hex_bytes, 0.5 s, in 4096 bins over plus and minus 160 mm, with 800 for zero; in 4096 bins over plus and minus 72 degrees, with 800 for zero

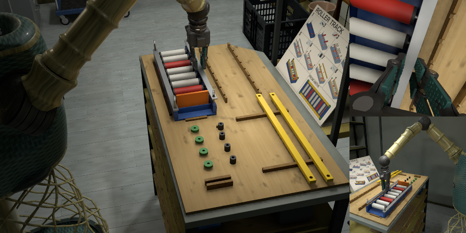R 51 890 1546, 0 100 0, 98 0 19, 20. Base. Camera 989, -3 60 80, 100 5 0

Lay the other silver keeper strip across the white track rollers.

7FE7F689A800800800FFF800800800
